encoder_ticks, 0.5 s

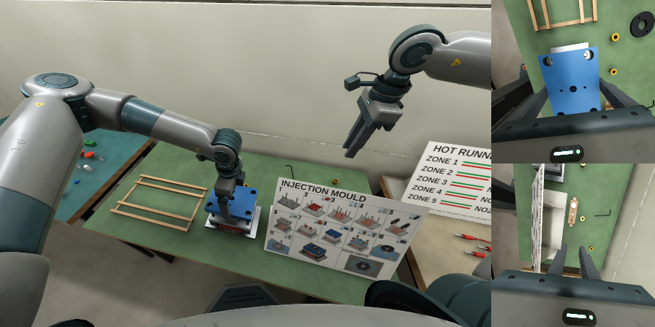R joints 121 66 -107 123 -74 93 -16, 472 -364 1198, 0 0 -100, 94 -33 0, 30. L joints 97 16 -108 123 -93 73 -4, 438 8 1015, 0 0 -100, 94 -33 0, 120. Torso joints 819. Base. Camera 135 -10 1543, 67 -6 -74, -10 -100 0
3429,2802,827,3443,1209,3104,1868,30,3148,2233,824,3443,986,2883,2006,120,819,0,0,2048

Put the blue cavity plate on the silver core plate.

3429,2802,827,3444,1209,3104,1869,30,3126,2226,796,3434,951,2863,2013,110,820,0,0,2048
